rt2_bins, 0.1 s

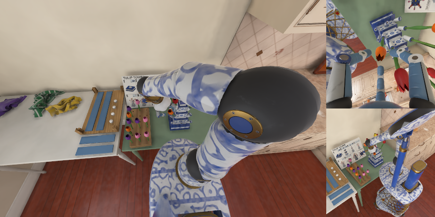R 355 93 352, 18 -37 -91, 62 -68 39, 49, tips 0 -33 146, 28 16 146, -28 16 146. Base. Camera 11 146 866, 57 -4 -82, -7 -100 0

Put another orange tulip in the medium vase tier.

0 129 145 130 128 126 130 164 128 128 128 128 128 129 128 128 128 128 128 128
